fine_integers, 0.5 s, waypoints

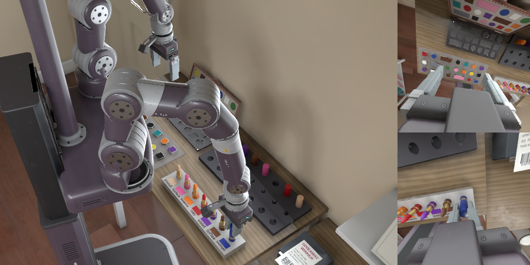R 319 -291 81, 0 0 -100, 27 -96 0, 20. L 291 277 253, 1 0 -100, 35 -94 0, 94. Base. Camera -28 -1000 1260, 23 67 -71, 94 -33 -1
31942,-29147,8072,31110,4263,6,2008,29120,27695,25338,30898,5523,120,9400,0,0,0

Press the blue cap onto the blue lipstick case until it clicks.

31842,-29172,8625,31179,4269,-151,0,29385,27475,25376,30927,5530,91,9400,11,-3,0
